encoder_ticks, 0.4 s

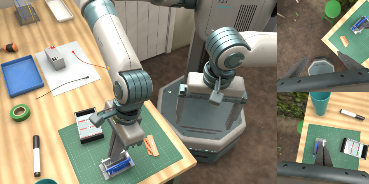R joints -59 146 46 81 105 -71 90, 732 -364 42, 16 -21 -97, -79 -61 0, 3. L joints 103 -3 -85 67 -80 99 -108, 625 -123 109, 0 0 -100, 0 -100 0, 128. Torso joints 518. Camera 1061 -243 695, -66 -10 -74, -15 99 0
1382,3711,2570,2973,3241,1242,3071,3,3223,2011,1080,2809,1143,3172,814,128,518

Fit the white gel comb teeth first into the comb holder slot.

1380,3710,2570,2973,3241,1243,3070,19,3222,2011,1079,2808,1143,3172,813,128,518
